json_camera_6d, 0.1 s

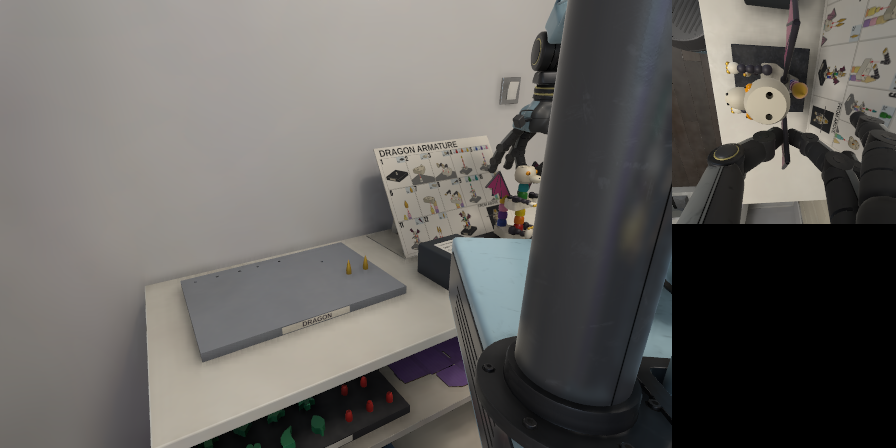R 492 -128 922, 3 91 42, -46 -36 81, 0, tips 0 -11 175, 30 95 176, 0 10 177, -30 94 176. Camera 409, -4 -94 -34
{"arm": {"position": [0.492, -0.128, 0.922], "rotation": [-0.885, 0.220, -0.411, -0.465, -0.359, 0.810], "gripper": 0.000, "thumb": [0.000, -0.011, 0.175], "index": [0.030, 0.095, 0.176], "middle": [0.000, 0.010, 0.177], "ring": [-0.030, 0.094, 0.176]}}

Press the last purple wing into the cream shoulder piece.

{"arm": {"position": [0.492, -0.122, 0.924], "rotation": [-0.885, 0.220, -0.410, -0.465, -0.359, 0.810], "gripper": 0.000, "thumb": [0.000, 0.007, 0.166], "index": [0.030, 0.095, 0.176], "middle": [0.000, -0.017, 0.163], "ring": [-0.030, 0.094, 0.176]}}
